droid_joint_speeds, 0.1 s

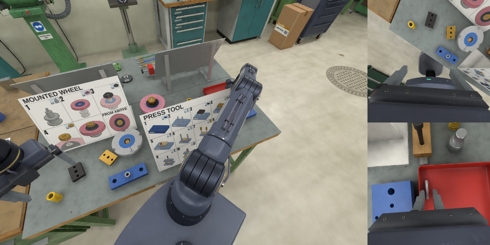R joints 83 60 12 32 0 87 -141, 216 -735 29, 19 36 -91, 88 -47 0, 20. L joints -26 15 9 100 -19 78 41, 370 75 320, 0 0 -100, 0 -100 0, 110. Torso joints 586. Base. Head -52 55. Camera 17 -60 739, 36 -45 -82, -78 -62 0

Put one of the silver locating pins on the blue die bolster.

[0.00, 0.05, 0.00, -0.03, 0.00, -0.02, -0.01, 0.82, 0.00, 0.00, 0.00, 0.00, 0.00, 0.00, 0.00, 0.00, 0.000, 0.000, 0.000, 0.00, 0.00, 0.00]
